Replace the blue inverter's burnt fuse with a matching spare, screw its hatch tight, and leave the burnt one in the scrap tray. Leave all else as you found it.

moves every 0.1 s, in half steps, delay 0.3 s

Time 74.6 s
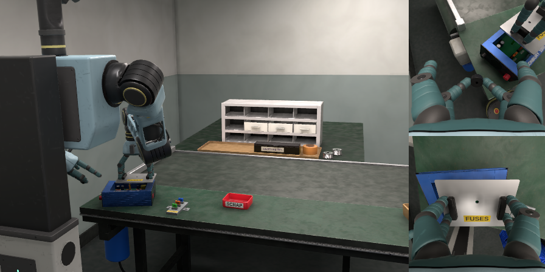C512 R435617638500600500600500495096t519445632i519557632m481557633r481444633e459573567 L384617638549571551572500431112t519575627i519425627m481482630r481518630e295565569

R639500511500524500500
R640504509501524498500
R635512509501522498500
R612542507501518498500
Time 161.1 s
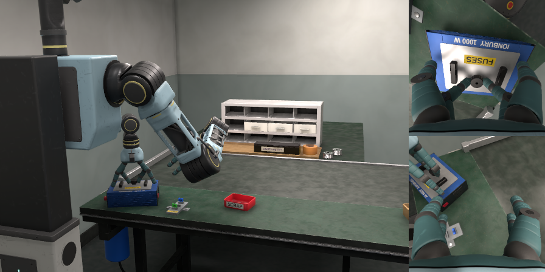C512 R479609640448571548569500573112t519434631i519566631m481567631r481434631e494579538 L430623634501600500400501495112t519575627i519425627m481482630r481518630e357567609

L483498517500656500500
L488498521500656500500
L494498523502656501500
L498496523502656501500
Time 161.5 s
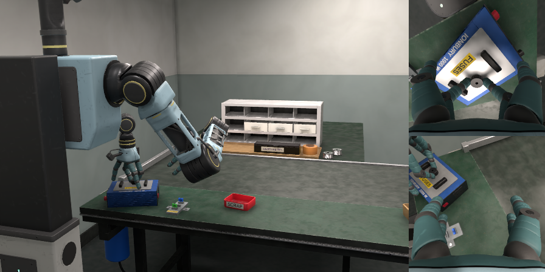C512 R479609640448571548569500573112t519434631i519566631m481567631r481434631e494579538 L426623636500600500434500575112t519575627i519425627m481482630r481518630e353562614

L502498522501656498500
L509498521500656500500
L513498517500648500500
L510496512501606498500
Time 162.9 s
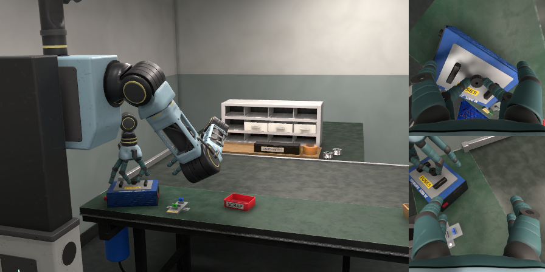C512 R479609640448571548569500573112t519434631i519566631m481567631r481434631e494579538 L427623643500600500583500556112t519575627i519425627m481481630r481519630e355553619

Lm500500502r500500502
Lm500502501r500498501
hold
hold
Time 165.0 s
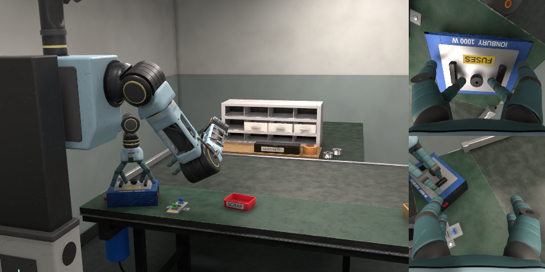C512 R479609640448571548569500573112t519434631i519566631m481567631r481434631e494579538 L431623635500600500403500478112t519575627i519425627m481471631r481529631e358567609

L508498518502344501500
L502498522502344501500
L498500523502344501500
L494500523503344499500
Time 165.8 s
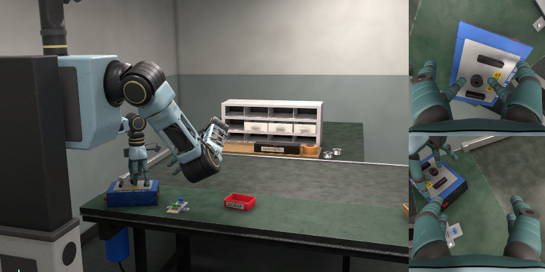C512 R479609640448571548569500573112t519434631i519566631m481567631r481434631e494579538 L434623641500600499544499410112t519575627i519425627m481471631r481529631e369571601

L473500503500344500500
L473500499500344500500
L474500495500352500500
L481498495501394503500
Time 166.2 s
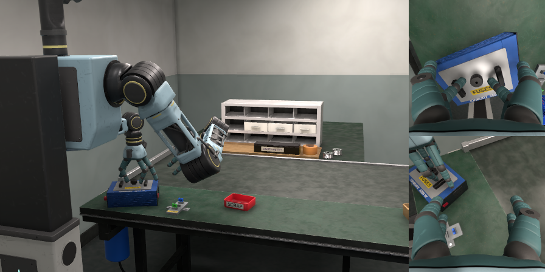C512 R479609640448571548569500573112t519434631i519566631m481567631r481434631e494579538 L431623644500600500597500478112t519575627i519425627m481471631r481529631e370574597

L489498496501442503500
hold
hold
hold
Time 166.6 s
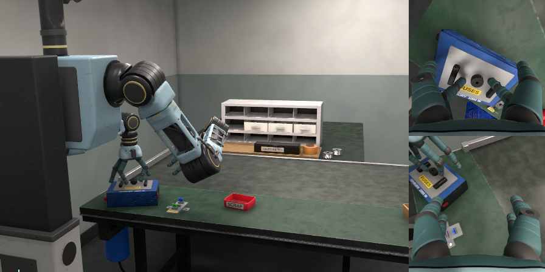C512 R479609640448571548569500573112t519434631i519566631m481567631r481434631e494579538 L427623643500600500586500551112t519575627i519425627m481471631r481529631e372577590

hold
Lm500510501r500490501
Lm500518495r500482495
Lm500518495r500482495
Lm500518494r500482494
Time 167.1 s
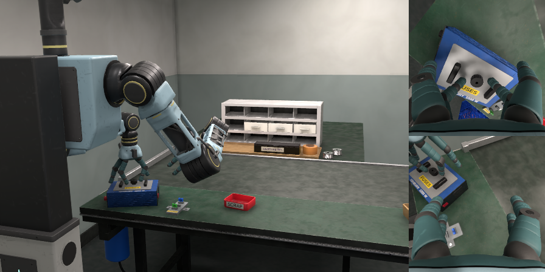C512 R479609640448571548569500573112t519434631i519566631m481567631r481434631e494579538 L427623643500600500583500555112t519575627i519425627m481472631r481528631e373577589

Lm500517493r500483493
Lr500483493
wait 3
L504498501500544500500e492492521
L511498504500588500500
L518498504500622500500
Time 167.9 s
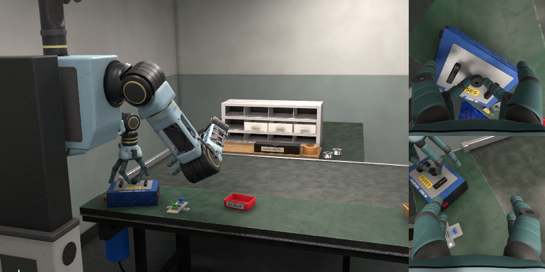C512 R479609640448571548569500573112t519434631i519566631m481567631r481434631e494579538 L427623643500600500584500555112t519575627i519425627m481482630r481518630e373577589

L519498501499632497500
L518498496499636497500
L518498492499636497500
L517498487500636500500e488480532
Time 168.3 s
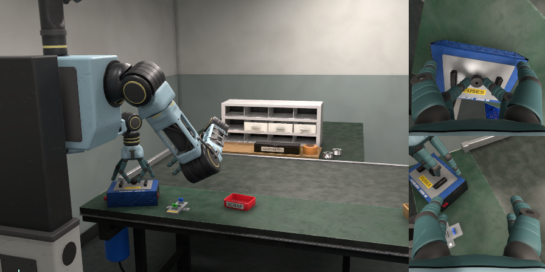C512 R479609640448571548569500573112t519434631i519566631m481567631r481434631e494579538 L429623644499600500599501511112t519575627i519425627m481482630r481518630e372576593

L514498486500628500500
L509498488500592500500
L503498492498550499500
hold
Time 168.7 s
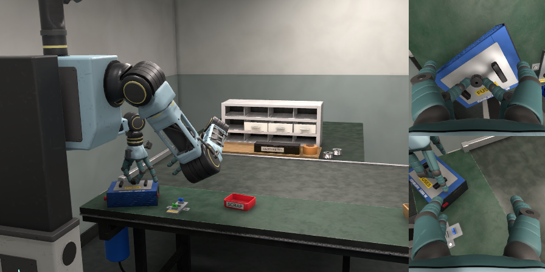C512 R479609640448571548569500573112t519434631i519566631m481567631r481434631e494579538 L433623643500600500578501438112t519575627i519425627m481482630r481518630e370573598

hold
hold
L498498499501500498500
hold
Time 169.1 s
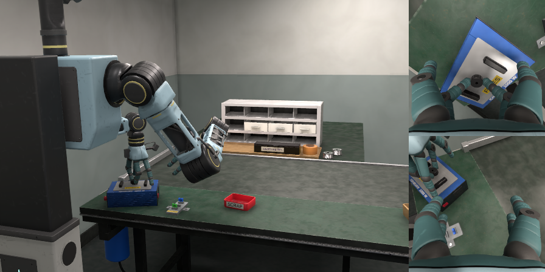C512 R479609640448571548569500573112t519434631i519566631m481567631r481434631e494579538 L434623642500600500555500417112t519575627i519425627m481482630r481518630e369571601

hold
hold
L501498492500544500500
L504498484500588500500
L503498480500622500500
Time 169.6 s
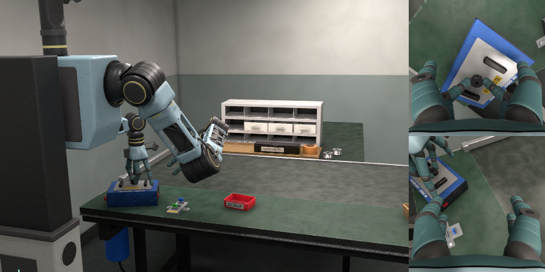C512 R479609640448571548569500573112t519434631i519566631m481567631r481434631e494579538 L434623642500600500555500417112t519575627i519425627m481482630r481518630e369572601

L499498478500632500500
L496498477500636500500
L491498478500636500500
L486498480500636500500
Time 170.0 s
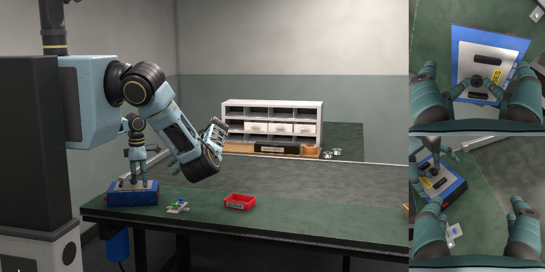C512 R479609640448571548569500573112t519434631i519566631m481567631r481434631e494579538 L434623640500600500511500401112t519575627i519425627m481482629r481518630e367571602

L485498482500628500500e473484526
L488500487498594499500
L492498493
hold
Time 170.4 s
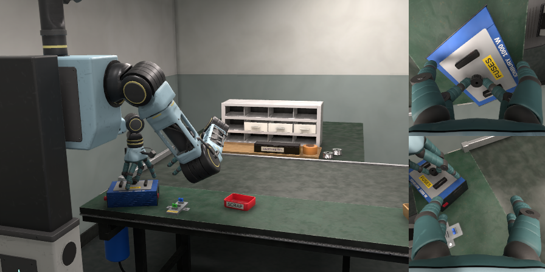C512 R479609640448571548569500573112t519434631i519566631m481567631r481434631e494579538 L433623636500600501438501422112t519575627i519425627m481482629r481518630e363570605

hold
hold
L491498495502544501500
L485498494502588501500
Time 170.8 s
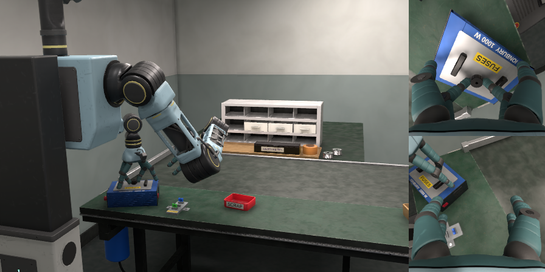C512 R479609640448571548569500573112t519434631i519566631m481567631r481434631e494579538 L432623635500600500417500445112t519575627i519425627m481482629r481518630e360568607

L479498494502622501500
L477498498500632500500
L476498502500636500500
L477498504500636500500
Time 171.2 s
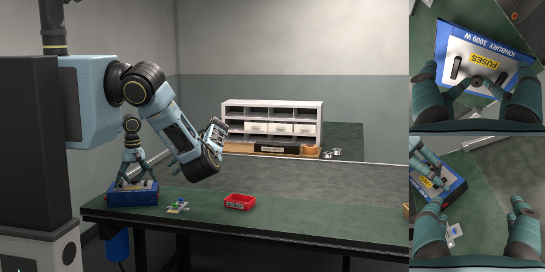C512 R479609640448571548569500573112t519434631i519566631m481567631r481434631e494579538 L431623635500600500405500470112t519575627i519425627m481482629r481518630e359568608

L479498509500636500500
L481498510500628500500
L486498508500594500500
hold
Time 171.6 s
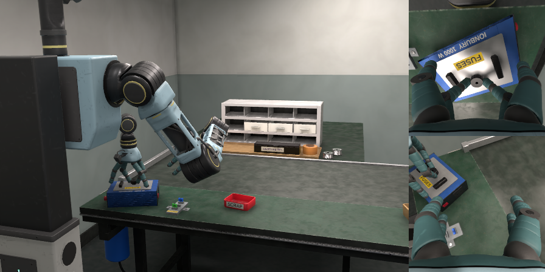C512 R479609640448571548569500573112t519434631i519566631m481567631r481434631e494579538 L427623635500600500411500545112t519575627i519425627m481482630r481518630e354564612

L497498501
hold
hold
hold
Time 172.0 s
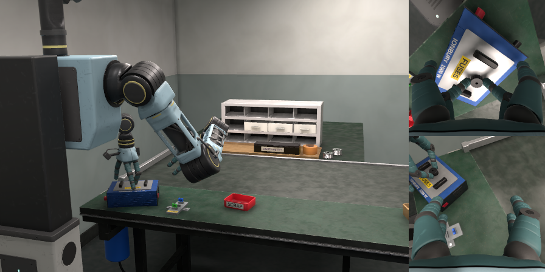C512 R479609640448571548569500573112t519434631i519566631m481567631r481434631e494579538 L425623636500600500444500583112t519575627i519425627m481482630r481518630e352561615

L497498503500528500500
L495498507500556500500
L494498511500580500500
L496498511502582501500
L495498507500560500500
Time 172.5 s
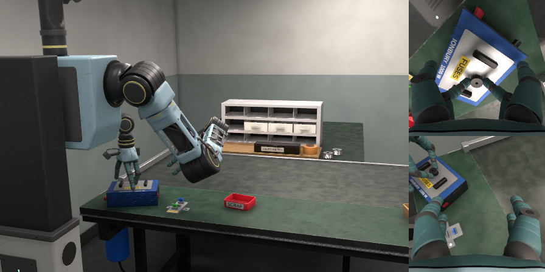C512 R479609640448571548569500573112t519434631i519566631m481567631r481434631e494579538 L425623636500600500446500584112t519575627i519425627m481482630r481518630e352561615

L497498503
L497498501500512500500
hold
hold
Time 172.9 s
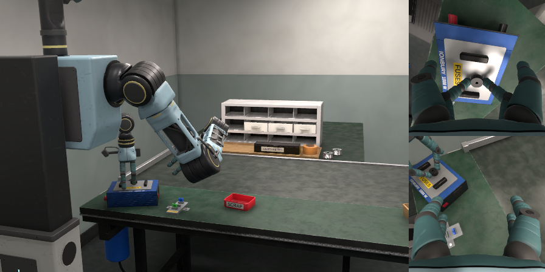C512 R479609640448571548569500573112t519434631i519566631m481567631r481434631e494579538 L425623638500600500486500599112t519575627i519425627m481482629r481518630e352558616

hold
L498498506500548500500
L500498513501586498500
L500498513501586498500
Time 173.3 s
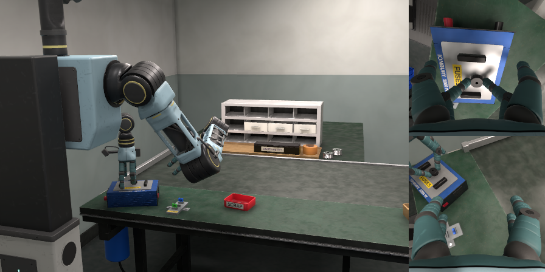C512 R479609640448571548569500573112t519434631i519566631m481567631r481434631e494579538 L425623639500600500490500600112t519575627i519425627m481482629r481518629e352558617

hold
hold
L498498499500506500500
hold
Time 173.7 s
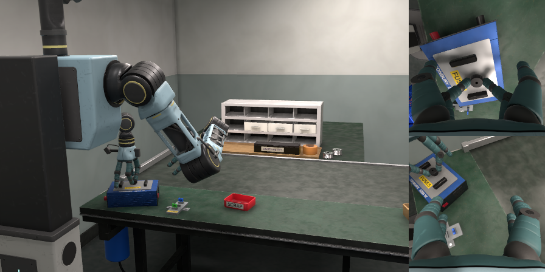C512 R479609640448571548569500573112t519434631i519566631m481567631r481434631e494579538 L425623640500600500528500596112t519575627i519425627m481482629r481518629e352556618

hold
hold
Lm500488500r500512500
Lm500489500r500511500
Lm500490499r500511499
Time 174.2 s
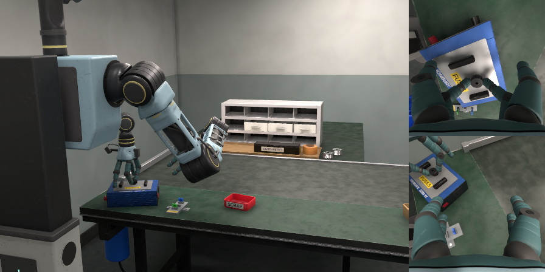C512 R479609640448571548569500573112t519434631i519566631m481567631r481434631e494579538 L425623641500600500532500595112t519575627i519425627m481482629r481518630e353556618

Lm500490500r500511500
Lm500496501r500504501
Lm500499502r500501502
hold
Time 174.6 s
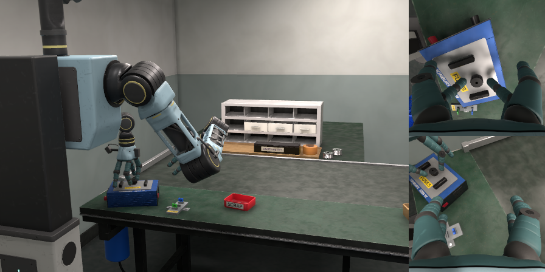C512 R479609640448571548569500573112t519434631i519566631m481567631r481434631e494579538 L425623641500600500532500595112t519575627i519425627m481472629r481528629e353556618

Lr500498501
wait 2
L499484497
L496466499
L484444496502500494500e469478514
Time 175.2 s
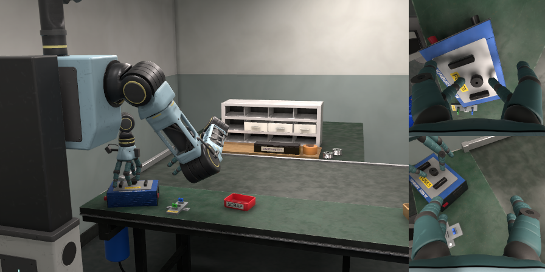C512 R479609640448571548569500573112t519434631i519566631m481567631r481434631e494579538 L425623641500600500532500595112t519575627i519425627m481470631r481530631e353556618

L469434493504500489500
L441438487506500477500
L418452480506500466500
L399462478506500460500
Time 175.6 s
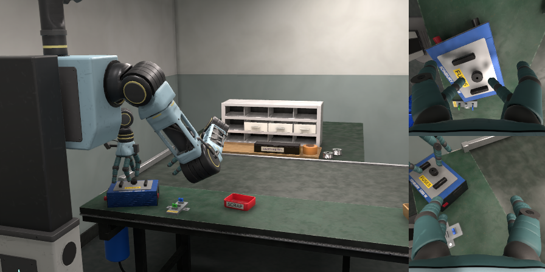C512 R479609640448571548569500573112t519434631i519566631m481567631r481434631e494579538 L424617640502600500532499595112t519575627i519425627m481470631r481530631e351555619

L394468476507500458500
L398472475508500460500
L408474477508500462500
L430480481507500470500
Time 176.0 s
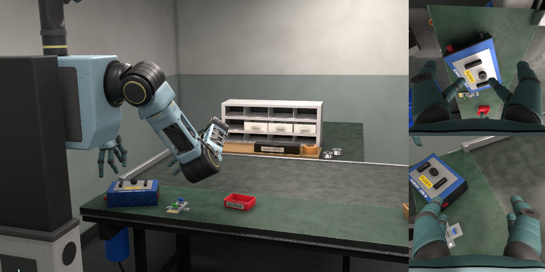C512 R479609640448571548569500573112t519434631i519566631m481567631r481434631e494579538 L412609638520598505531489594112t519575627i519425627m481470631r481530631e330552618

L450486486503500480500
L473492492502502490500
hold
L496498499
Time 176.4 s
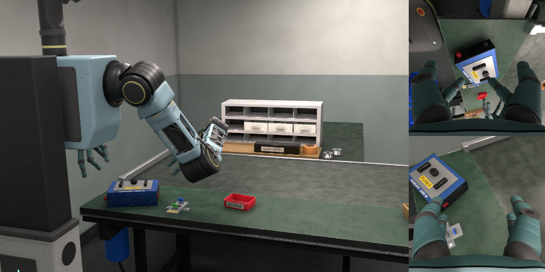C512 R479609640448571548569500573112t519434631i519566631m481567631r481434631e494579538 L398605634539591510528478594112t519575627i519425627m481470631r481530631e305547607

hold
R499498497
hold
hold
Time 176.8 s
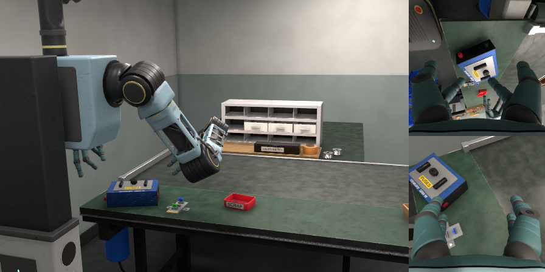C512 R479609640448571548569500573112t519434631i519566631m481567631r481434631e494579538 L396604634542590510528477593112t519575627i519425627m481470631r481530631e301544604

hold
hold
hold
hold
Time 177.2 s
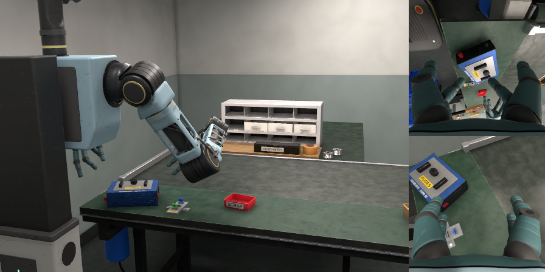C512 R479609640449571548569500573112t519434631i519566631m481567631r481434631e494579538 L395604634542590510528477593112t519575627i519425627m481470631r481530631e301544604

hold
hold
hold
hold
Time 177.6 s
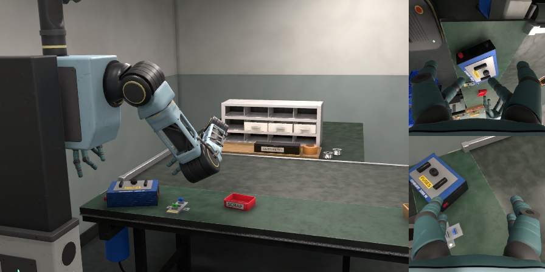C512 R479609640449571548569500573112t519434631i519566631m481567631r481434631e494579538 L395604634542590510528477593112t519575627i519425627m481470631r481530631e301544604

done
